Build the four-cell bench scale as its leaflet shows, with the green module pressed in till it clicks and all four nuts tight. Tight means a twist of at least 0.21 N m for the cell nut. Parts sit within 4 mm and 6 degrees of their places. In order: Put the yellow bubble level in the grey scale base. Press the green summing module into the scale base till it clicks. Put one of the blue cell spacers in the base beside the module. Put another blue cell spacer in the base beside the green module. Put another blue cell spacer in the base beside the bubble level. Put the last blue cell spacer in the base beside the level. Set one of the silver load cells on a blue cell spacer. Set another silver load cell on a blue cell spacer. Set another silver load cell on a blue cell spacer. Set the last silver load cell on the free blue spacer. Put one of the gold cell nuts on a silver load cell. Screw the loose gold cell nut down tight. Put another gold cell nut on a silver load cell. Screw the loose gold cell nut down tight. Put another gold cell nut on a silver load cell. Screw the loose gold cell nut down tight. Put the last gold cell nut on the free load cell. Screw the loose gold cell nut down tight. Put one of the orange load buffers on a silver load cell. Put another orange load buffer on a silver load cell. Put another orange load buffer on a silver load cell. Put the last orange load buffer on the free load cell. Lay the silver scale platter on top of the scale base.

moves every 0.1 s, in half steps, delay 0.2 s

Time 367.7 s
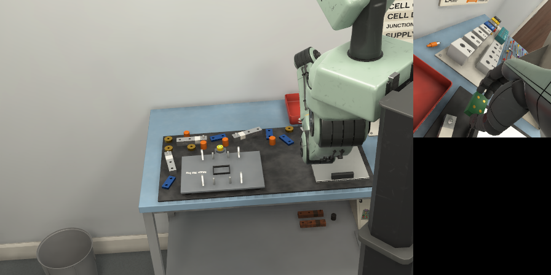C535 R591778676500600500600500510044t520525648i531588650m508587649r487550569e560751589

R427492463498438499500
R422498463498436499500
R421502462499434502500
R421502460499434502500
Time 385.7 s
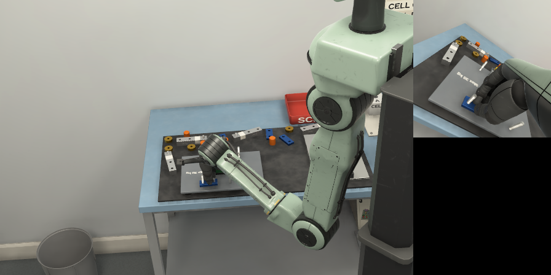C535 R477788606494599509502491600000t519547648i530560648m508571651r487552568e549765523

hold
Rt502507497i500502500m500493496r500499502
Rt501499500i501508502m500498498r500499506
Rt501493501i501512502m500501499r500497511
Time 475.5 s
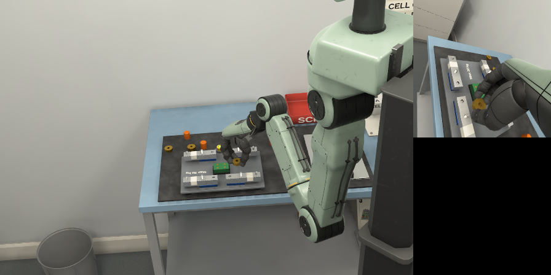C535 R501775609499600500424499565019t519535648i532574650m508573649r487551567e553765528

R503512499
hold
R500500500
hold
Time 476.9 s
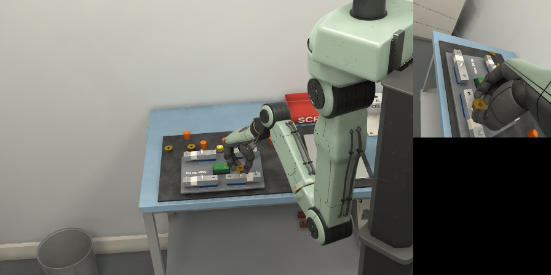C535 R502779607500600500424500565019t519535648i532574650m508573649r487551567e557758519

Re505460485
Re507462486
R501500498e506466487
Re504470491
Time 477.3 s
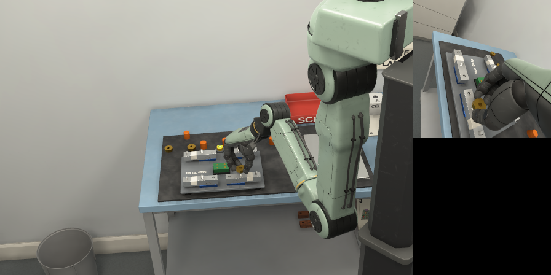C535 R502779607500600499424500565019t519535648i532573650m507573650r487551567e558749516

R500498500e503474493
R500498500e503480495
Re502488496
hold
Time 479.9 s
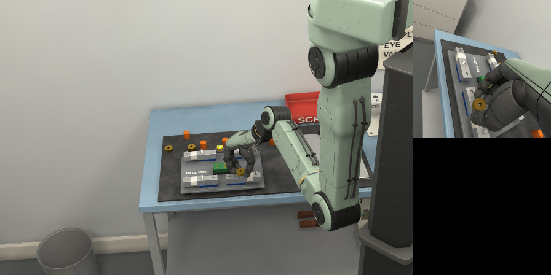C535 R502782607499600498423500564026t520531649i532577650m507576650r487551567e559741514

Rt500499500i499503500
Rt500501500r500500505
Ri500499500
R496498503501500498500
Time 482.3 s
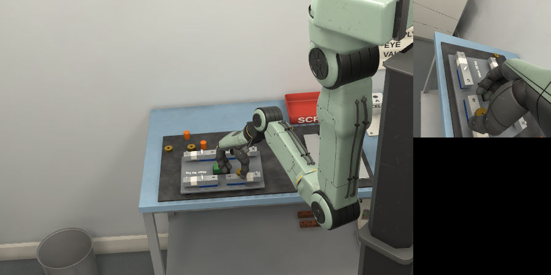C535 R496782607500600500423500564045t521521649i531585650m508586650r487549579e559741515

R499498548500500500500t497507499
R525500536t494504499
R545502517t493500499
R548502492t495497500
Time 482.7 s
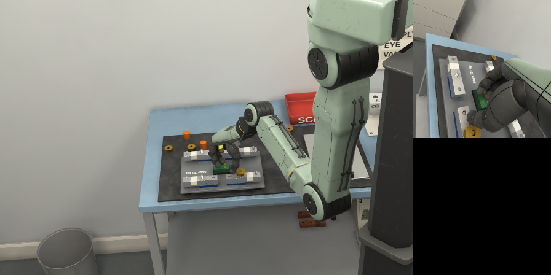C535 R492782615500600500424500564037t524529649i531586650m508586650r487549579e555741523

R538502472t496493501
R521504457t499490502
R502504454t502489502
R480504464t506492502
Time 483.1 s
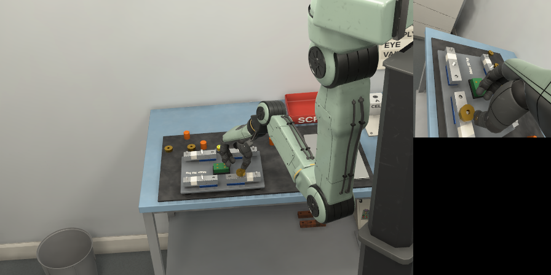C535 R501782614500600500424500564034t514533647i531585650m508586650r487549579e557741520

R463502480t507498501
R459500503t505501500
R463500522t504505499
R480500537t501506499
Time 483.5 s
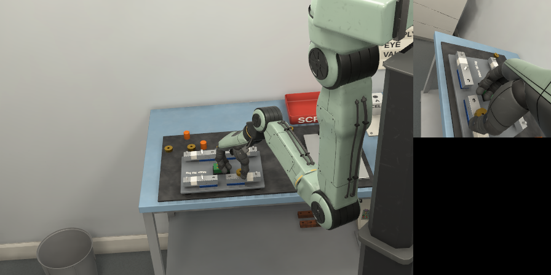C535 R496782607500600500423500564046t519520650i531585650m508586650r487549579e559741516

R497498547t498508499
R524498538t494507499
R546502520t491503500
R550502493t493498500
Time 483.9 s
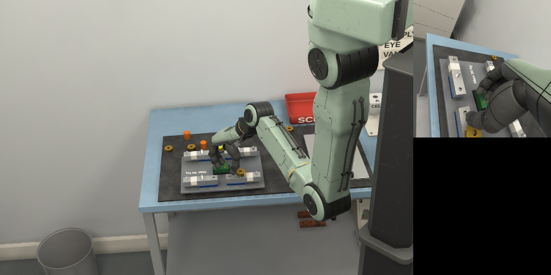C535 R492782615500600500424500565038t526528648i531586650m508586650r487549579e555741523

R541502471t495494501
R521504457t498491502
R502504454t502490502
R480504464t506492502
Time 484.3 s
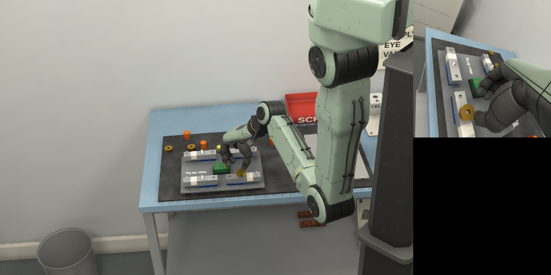C535 R501782614500600500424500564033t514533647i531585650m508586650r487549579e557741520

R463504480t508497501
R457500502t506501500
R463500522t505505499
R479500539t502507499
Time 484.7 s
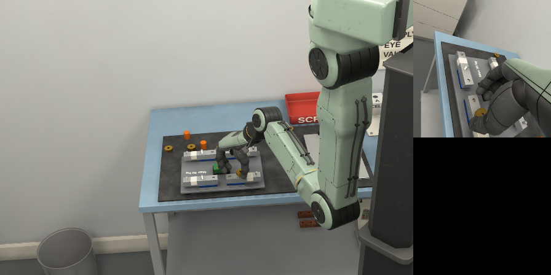C535 R496783607500600500423500564047t519519650i531585650m508586650r487549579e559741515

R499500548t499508499
R526500539t495507499
R547500518t492502500
R548500492t494498500
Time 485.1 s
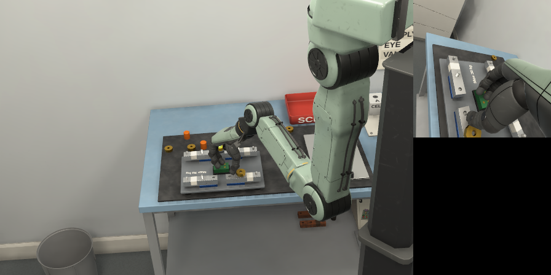C535 R491783614500600499424500565039t527527649i531585650m508586650r487549579e555741523

R539502470t495494501
R522504458t498491502
R503504453t502489502
R480504462t506490502
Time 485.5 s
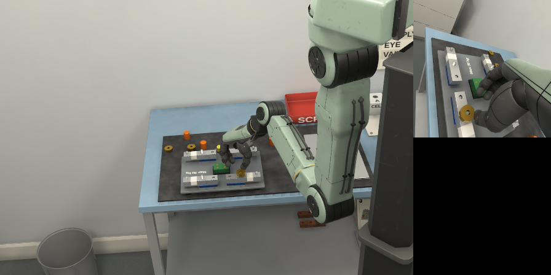C535 R500782614500600500424500564032t514534647i531585650m508586650r487549579e557741520

R463504480t509496501
R456502504t507501500
R461500521t504504500
R479500539t501506499
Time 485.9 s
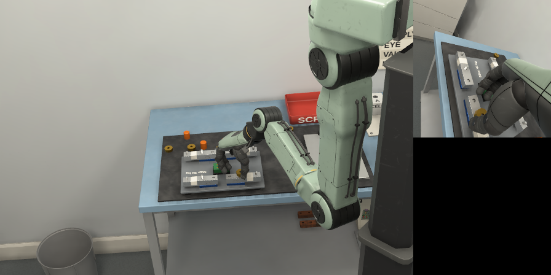C535 R496783607500600500423500564047t520519649i531585650m508586650r487549579e559741515

R499498548t498507499
R527500537t495504499
R550502517t494501500
R551502491
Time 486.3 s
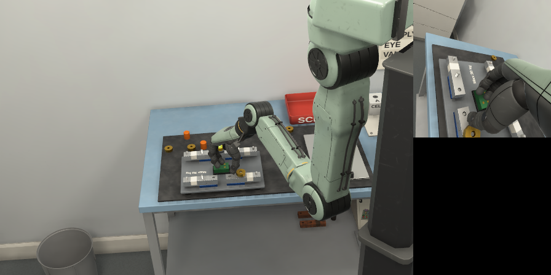C535 R492782616500600500424501564039t523527648i531585650m508586650r487549579e555741523

R539502470t496493501
R519502456t499491502
R504502453t502490502
R498504468t506493502
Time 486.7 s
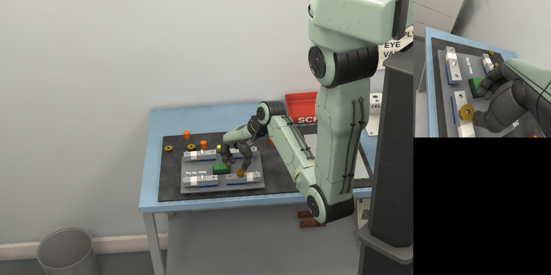C535 R501782614500600500424500564035t515532647i531585650m508586650r487549579e557741520

Rt507498501
Rt503502500
R502500501t501503499
Rt499503499
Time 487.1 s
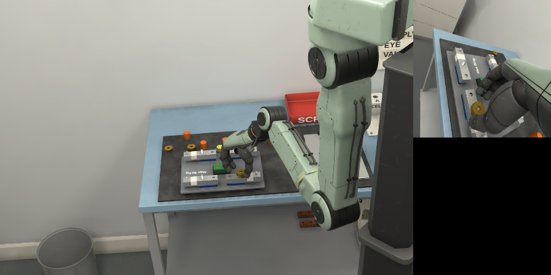C535 R500783608500600500423500564043t519523650i531585650m508586650r487549579e559741515

hold
R490500498t499502500
R472500493
R461500497t501503500
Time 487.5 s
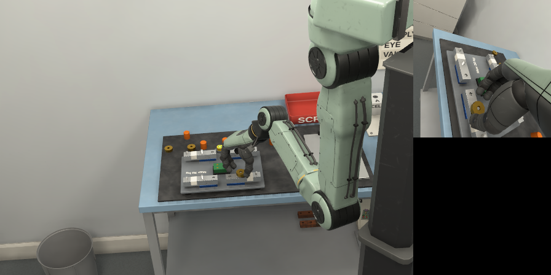C535 R500783608500600500423500564041t519525649i531585650m508586650r487549579e559741515

R459500512t502506499
R468500531t501508499
R484500548t498509499
R510498549t496508499
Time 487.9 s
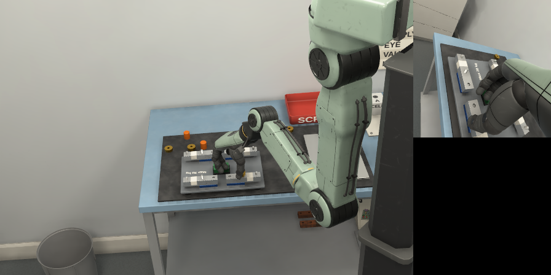C535 R493783609500600499424501564044t522522649i531585650m508586650r487549579e558741517

R538500531t493503499
R547500504t498498500
R541498480t499496501
R526500464t501493501
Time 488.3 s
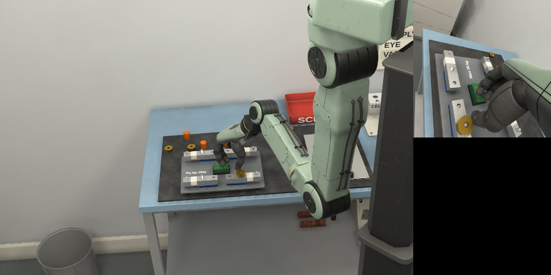C535 R497783617500600499424501564033t519533648i531585650m508586650r487549579e555741524

R507502457t502493501
R488504461t504494501
R468502474t506497501
R457500493
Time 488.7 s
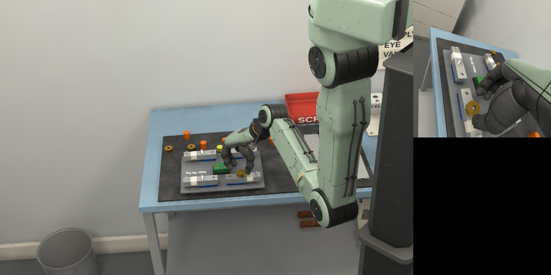C535 R501782610500600500423500564041t515525648i531585650m508586650r487549579e558741516

R455500512t503503500
R468500531t501504499
R486500549t499506499
R510498549t496507499
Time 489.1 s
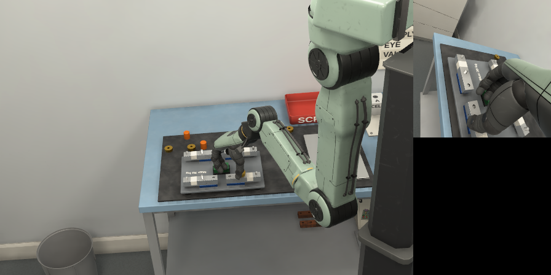C535 R493783609500600499423501564045t523521650i531585650m508586650r487549579e558741518

R540498532t492504500
R551500504t495501500
R543502479t496496500
R527500462t498495500
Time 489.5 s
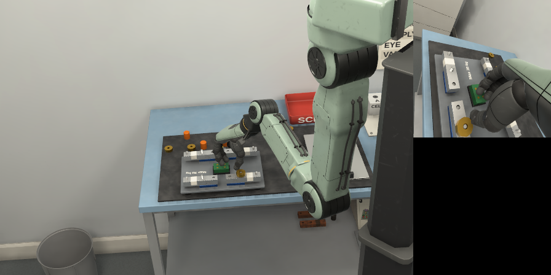C535 R496783617500600499424501564035t520532648i531585650m508586650r487549579e555741524

R509502453t501493501
R488504459t503493502
R469504472t506496501
R457502493t507499501
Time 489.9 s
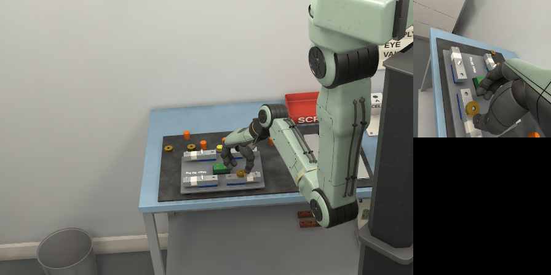C535 R501782610500600500423500564040t514527648i531585650m508586650r487549579e558741517

R456500512t505502500
R467498533t502506500
R484500548t499507499
R511500547t496507499
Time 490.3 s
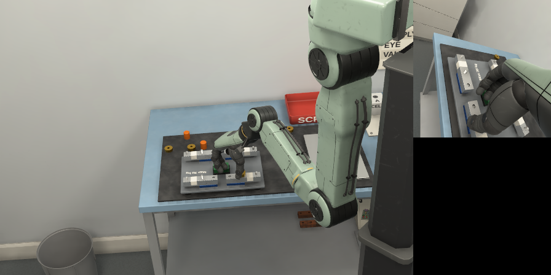C535 R493783609500600499423501564046t523521650i531585650m508586650r487549579e558741518

R540500532t493504499
R551500504t496499500
R543500479t496496501
R527500462t499493501
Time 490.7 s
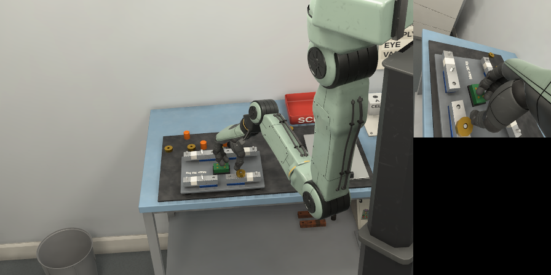C535 R496783617500600499424500564034t520532648i531585650m508586650r487549579e555741524

R508502455t501494501
R488502459t504494501
R469502472t505497501
R459500494t504501500
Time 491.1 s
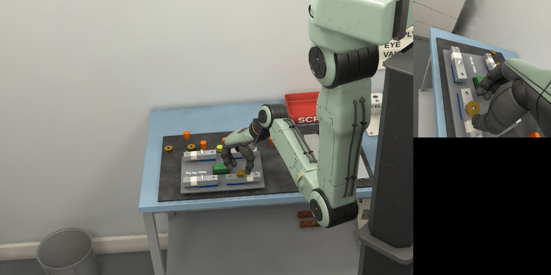C535 R501782611500600500423500564040t515527648i531585650m508586650r487549579e558741517

R456500512t503502500
R467500533t501505499
R486500549t499506499
R513500548t496505499
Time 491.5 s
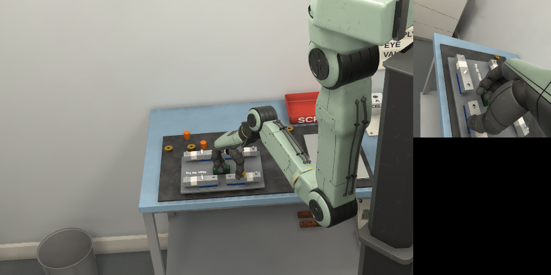C535 R493783609500600499423501564045t523521650i531585650m508586650r487549579e558741518

R540500532t492503499
R551500504t494500500
R543500479t496497501
R527500462t499495501
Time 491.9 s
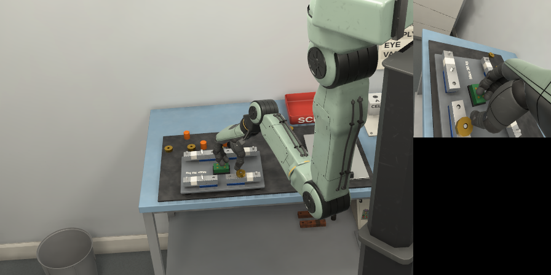C535 R496783617500600499424500564034t520532647i531585650m508586650r487549579e555741524

R508502455t502494501
R500502462t504496501
R502504477t505498500
R507504490497500505500t503500500
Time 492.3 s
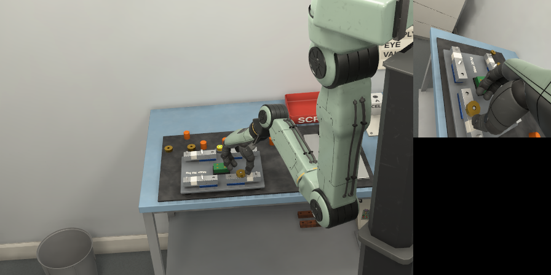C535 R501782611500600500423500564040t515526648i531585650m508586650r487549579e558741516

R512502493495500515500t501501500
R513502495494500517500
Rt500501500
hold
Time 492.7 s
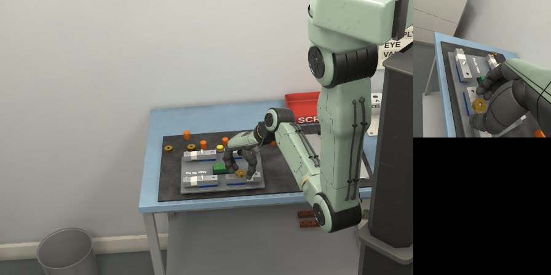C535 R502783607495600498423497564041t520525649i531585650m508586650r487549579e560741512

hold
hold
R498500499t500502500i500497500m500498500
Rt500505500i500494500m500495500
